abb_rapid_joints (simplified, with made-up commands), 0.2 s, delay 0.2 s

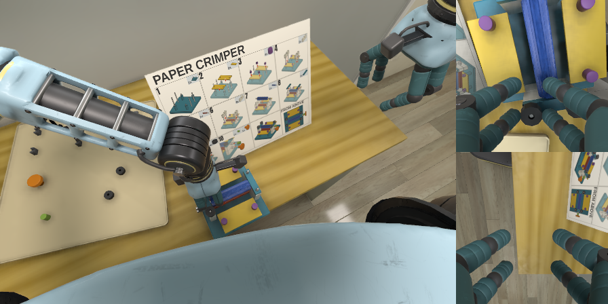R joints 101 91 -76 131 106 -109 28, 323 -343 305, 0 0 -100, 97 24 0, 40, tips 19 -28 131, 19 28 131, -19 28 131, -19 -28 132. L joints 104 13 -118 125 -95 57 -68, 276 -6 99, 0 -8 -100, -100 -2 1, 20, tips 19 18 131, 19 -18 131, -19 -19 131, -19 19 131. Torso joints 763. Base. Head -13 63. Camera 114 -16 603, 44 -10 -89, -22 -98 0
T_ROB_R: MoveAbsJ [100.5,91.3,-76.0,130.6,106.2,-108.7,27.9], v10, fine, tool0;
T_ROB_R: g_MoveTo 39.7;
T_ROB_R: Set_thumb [18.6,-28.2,131.1];
T_ROB_R: Set_index [18.6,27.8,131.1];
T_ROB_R: Set_middle [-18.6,27.8,131.4];
T_ROB_R: Set_ring [-18.6,-28.4,131.6];
T_ROB_L: MoveAbsJ [104.0,13.2,-118.4,125.5,-94.8,57.3,-68.3], v10, fine, tool0;
T_ROB_L: g_MoveTo 19.6;
T_ROB_L: Set_thumb [18.9,17.8,130.6];
T_ROB_L: Set_index [18.6,-17.9,130.6];
T_ROB_L: Set_middle [-18.6,-19.5,130.8];
T_ROB_L: Set_ring [-18.6,18.6,131.2];
Set_torso [763.3];
Set_base [0.0,0.0,0.0];
Set_head [-12.6,63.1];

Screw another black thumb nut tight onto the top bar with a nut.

T_ROB_R: MoveAbsJ [100.6,91.3,-75.9,130.5,106.2,-108.8,27.9], v10, fine, tool0;
T_ROB_R: g_MoveTo 39.6;
T_ROB_R: Set_index [18.6,27.9,131.0];
T_ROB_R: Set_middle [-18.6,27.9,131.3];
T_ROB_R: Set_ring [-18.6,-28.5,131.6];
T_ROB_L: MoveAbsJ [104.5,13.0,-118.7,125.7,-93.5,56.7,-83.0], v30, fine, tool0;
T_ROB_L: g_MoveTo 0.0;
T_ROB_L: Set_thumb [18.9,9.3,128.1];
T_ROB_L: Set_index [18.6,-3.9,126.0];
T_ROB_L: Set_middle [-18.6,-4.9,126.0];
T_ROB_L: Set_ring [-18.6,4.0,125.7];
Set_base [0.1,-0.1,0.0];
